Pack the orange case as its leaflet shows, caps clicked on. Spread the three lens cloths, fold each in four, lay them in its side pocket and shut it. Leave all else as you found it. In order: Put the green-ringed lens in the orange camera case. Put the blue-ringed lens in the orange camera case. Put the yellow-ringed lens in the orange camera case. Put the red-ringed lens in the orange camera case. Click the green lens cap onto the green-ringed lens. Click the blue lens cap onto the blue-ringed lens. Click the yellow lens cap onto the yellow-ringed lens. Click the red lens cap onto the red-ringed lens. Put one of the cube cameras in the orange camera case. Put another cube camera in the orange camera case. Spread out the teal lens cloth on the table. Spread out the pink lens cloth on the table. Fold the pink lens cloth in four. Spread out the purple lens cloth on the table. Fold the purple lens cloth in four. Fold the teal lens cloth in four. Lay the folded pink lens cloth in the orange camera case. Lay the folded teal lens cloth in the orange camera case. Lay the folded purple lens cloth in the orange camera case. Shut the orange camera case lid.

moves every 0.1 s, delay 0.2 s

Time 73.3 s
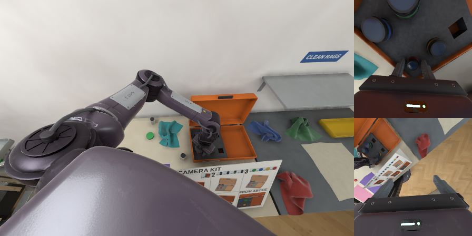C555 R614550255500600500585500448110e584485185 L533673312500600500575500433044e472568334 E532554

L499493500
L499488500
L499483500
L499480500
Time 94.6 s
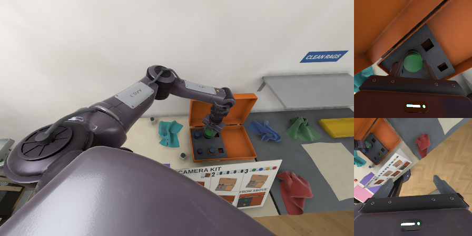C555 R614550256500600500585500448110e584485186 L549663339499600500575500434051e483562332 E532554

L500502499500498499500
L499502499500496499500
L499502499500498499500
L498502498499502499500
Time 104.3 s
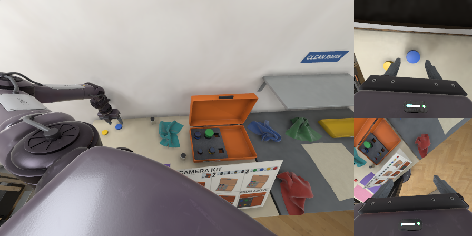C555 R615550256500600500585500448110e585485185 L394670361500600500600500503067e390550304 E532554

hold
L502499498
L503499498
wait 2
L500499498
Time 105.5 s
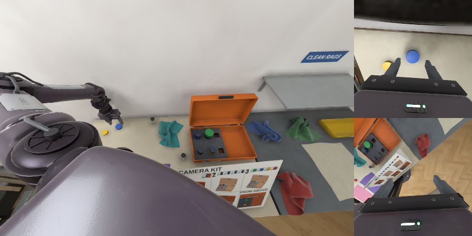C555 R615550256500600500585500448110e585485186 L395671360500600500600500503067e390551305 E532554

L499515499
L500516499501500500500
L500513499
L500509499
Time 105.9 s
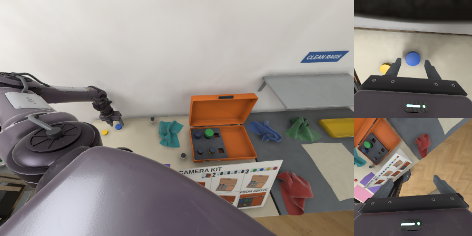C555 R615550256500600500585500448110e585485186 L395677360500600500600500503064e393553308 E532554

L500506498
L500503499
L500500499
hold
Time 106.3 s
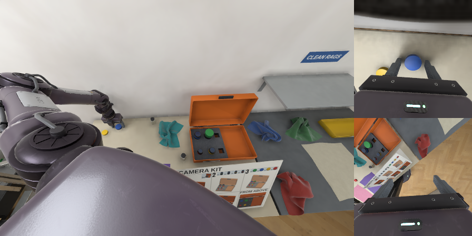C555 R615550256500600500585500448110e585485185 L395681360500600500600500502064e394554310 E532554

L500499499500500500468
hold
hold
hold
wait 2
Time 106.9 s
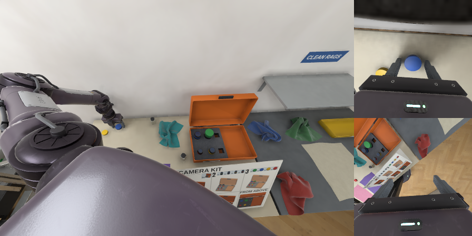C555 R615550256500600500585500448110e585485186 L395681360500600500600500503050e394554310 E532554

hold
hold
L501495498
L501491496
L502483495
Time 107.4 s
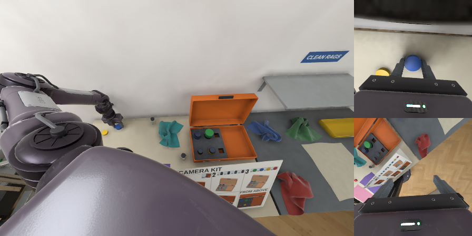C555 R615550256500600500585500448110e585485185 L395680360500600500600500503044e394554310 E532554

L505476494
L510470492
L516468489500501500500
L523475486500505500500
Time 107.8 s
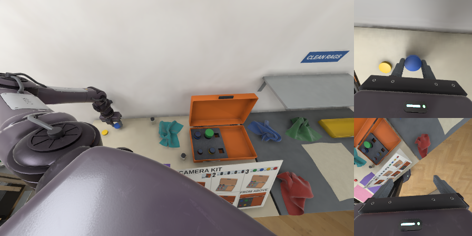C555 R615550255500600500585500448110e585485185 L397671358500600501600500503044e389550303 E532554

L531483484500509500500
L537489483499510500500
L539492483499510500500
L540493483500511499500
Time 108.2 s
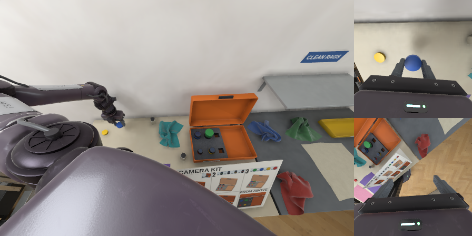C555 R615550256500600500585500448110e585485186 L410662352500600500600500491044e386547298 E532554

L540493482500511499500
L540493483500511500500
L540493484500510500500
L541494487500509500500
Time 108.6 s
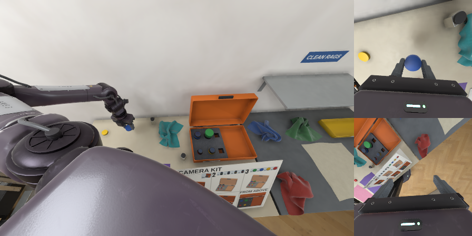C555 R615550256500600500585500448110e585485186 L428660344500600500597500475044e387547299 E532554

L542495488500508500500
L543495490500507500500
L543495492500507500500
L543495493500507500500
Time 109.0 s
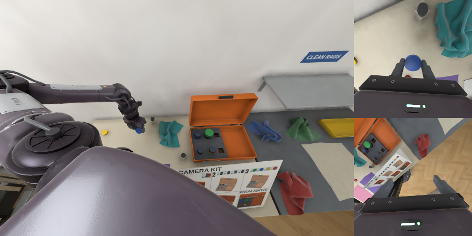C555 R615550256500600500585500448110e585485186 L446657340500600500593500463044e391550307 E532554

L543495493500506500500e524506529
L543496492500506499500
L542495493500507500500
L542496492500507500500
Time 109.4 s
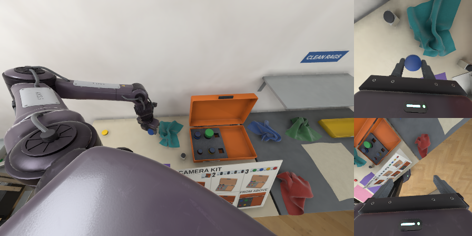C555 R615550256500600500585500448110e585485185 L465656337500600501589500453044e401554318 E532554

L543496493500506500500
L543496494500506500500
L543496495500506500500e541504522
L542497497500505500500e541503519
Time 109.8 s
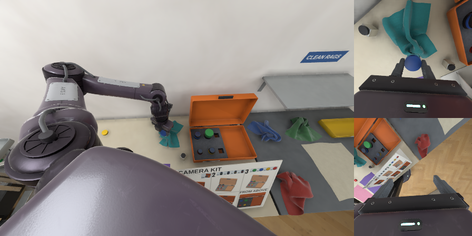C555 R614550255500600500585500448110e585485185 L484654334500600500583500445044e416557329 E532554

L542498499500503499500e542505515
L543500501500502499500e542506512
L542500503e544503510
L542500504e544504507
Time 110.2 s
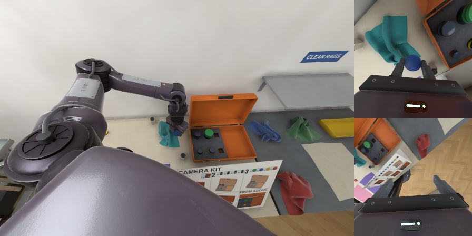C555 R614550255500600500585500448110e584485185 L504654334500600500580500440044e434559336 E532554

L542501505e543505504
L541502505
L538504505
L527511504
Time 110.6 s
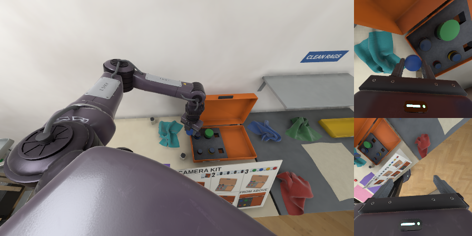C555 R614550255500600500585500448110e584485185 L522654336500600500580500440044e453560338 E532554

L515516503
L507514503
L502509502
hold
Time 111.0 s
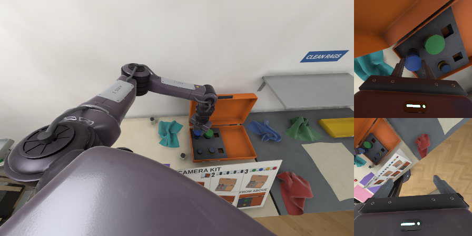C555 R614550255500600500585500448110e584485185 L531660338500600500580500440044e462564337 E532554

hold
hold
hold
hold
L497500501
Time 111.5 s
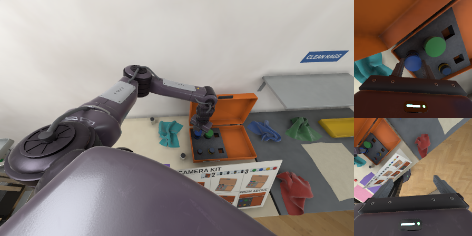C555 R614550255500600500585500448110e584485185 L532661338501600500580500440044e463564337 E532554

hold
hold
L499499499
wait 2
L499500498
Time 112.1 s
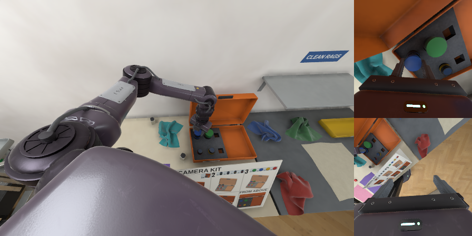C555 R614550255500600500585500448110e584485185 L531661338500600500580500440044e462564337 E532554

L499502497
L499502497
L499502499
L499502499
L499502499
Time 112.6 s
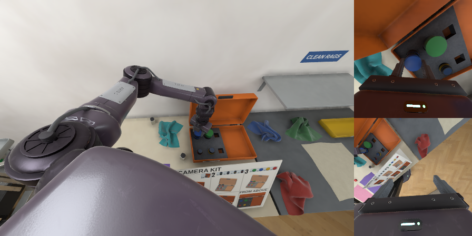C555 R614550255500600500585500448110e584485185 L531662338501600500580500440044e463565337 E532554

L499502500
L499502500
hold
L499501499
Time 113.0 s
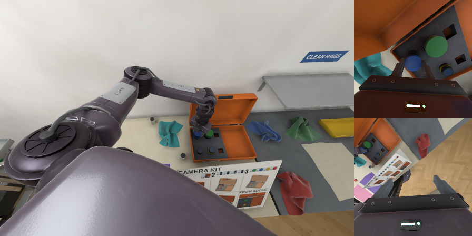C555 R614550255500600500585500448110e584485185 L531664338500600500580500440044e463566336 E532554

L499502499
L499502500
L499501500
L499502500
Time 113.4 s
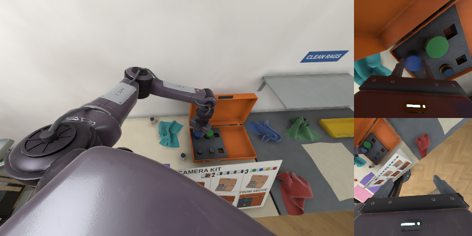C555 R614550255500600500585500448110e584485185 L531665338500600500580500440044e463566336 E532554

hold
L499504499
hold
L499505499
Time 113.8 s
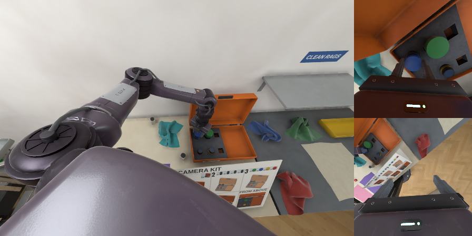C555 R614550255500600500585500448110e584485186 L532665338500600500580500440044e464566337 E532554

L499506499
L499507499
L498508499
L498509499
L498510499
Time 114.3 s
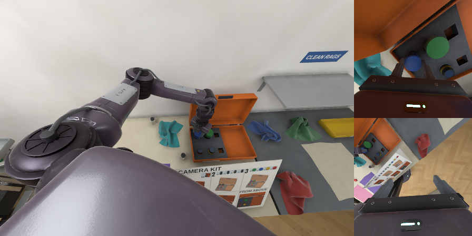C554 R614550256500600500585500448110e585485186 L532665339500600501580501440044e464566337 E532554

L498511499
L498511499
L498510499
L498507499
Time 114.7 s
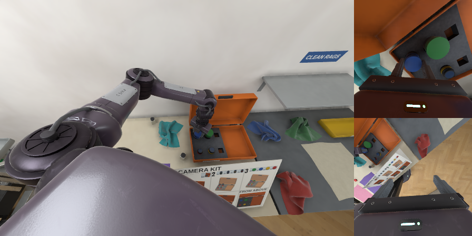C555 R615550256500600500585500448110e584485186 L532667339500600501580500440046e464567336 E532554

hold
L498507499
hold
hold
